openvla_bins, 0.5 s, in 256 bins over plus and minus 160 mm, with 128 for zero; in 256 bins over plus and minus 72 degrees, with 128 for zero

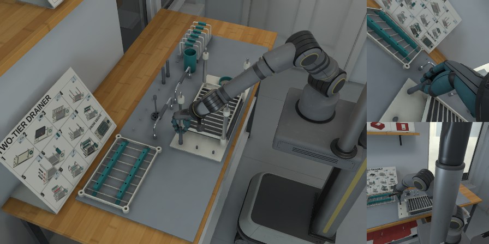R -10 30 1388, -4 67 74, -90 -35 27, 4, tips 13 30 104, 21 45 105, 5 48 105. Base. Camera 1141, 0 -67 -74

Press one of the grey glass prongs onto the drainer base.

128 128 128 128 128 128 11 127 115 132 131 134 130 128 135 131 128 128 128
